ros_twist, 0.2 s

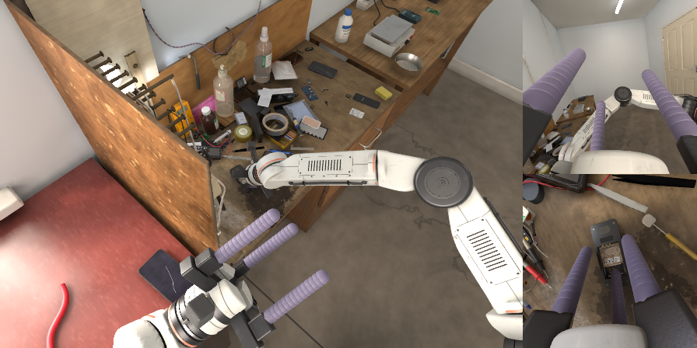R 871 -267 23, 55 -11 -83, 24 -93 28, 53. L 527 13 550, -26 -86 43, -96 28 0, 95. Camera 464 179 959, 33 -44 -83, -75 -66 5

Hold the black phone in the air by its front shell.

right_twist: {linear: {x: -0.141, y: -0.082, z: 0.000}, angular: {x: 0.00, y: 0.00, z: 0.00}}
right_gripper: {position: 0.050}
left_twist: {linear: {x: 0.000, y: 0.000, z: 0.000}, angular: {x: 0.00, y: 0.00, z: 0.00}}
left_gripper: {position: 0.095}
